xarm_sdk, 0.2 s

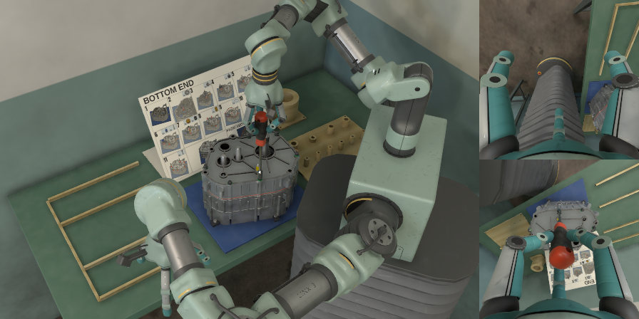R 360 -77 380, 0 0 -100, 100 -2 0, 25, tips 0 -18 146, 19 11 146, -19 11 146. L 409 369 312, 0 0 -100, 98 -19 0, 142, tips 0 82 146, 71 -41 147, -71 -41 147. Base. Camera 53 927 1295, 24 -67 -70, -94 -35 0
right.set_servo_cartesian([359.8, -77.3, 380.4, 179.9, 0.1, 88.8])
right.set_gripper_position(151)
right.move_thumb(0.0, -18.4, 145.5)
right.move_index(18.7, 10.8, 146.3)
right.move_middle(-19.0, 10.7, 146.2)
left.set_servo_cartesian([408.7, 369.2, 312.0, 179.8, 0.2, 78.9])
left.set_gripper_position(850)
left.move_thumb(0.0, 81.7, 146.4)
left.move_index(70.6, -40.9, 146.8)
left.move_middle(-71.4, -41.3, 146.8)
base.move(0.0, 0.0, 0.0)

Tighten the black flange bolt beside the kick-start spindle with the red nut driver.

right.set_servo_cartesian([359.5, -77.4, 377.7, 179.9, 0.1, 86.5])
right.set_gripper_position(63)
right.move_thumb(0.0, -12.4, 142.7)
right.move_index(2.1, 5.3, 138.5)
right.move_middle(-1.9, 5.7, 138.3)
left.set_servo_cartesian([408.8, 369.3, 312.0, 179.8, 0.2, 78.9])
left.move_thumb(0.0, 81.7, 146.8)
left.move_index(70.5, -40.8, 146.8)
left.move_middle(-71.1, -40.8, 146.7)
base.move(0.0, -0.1, 0.0)
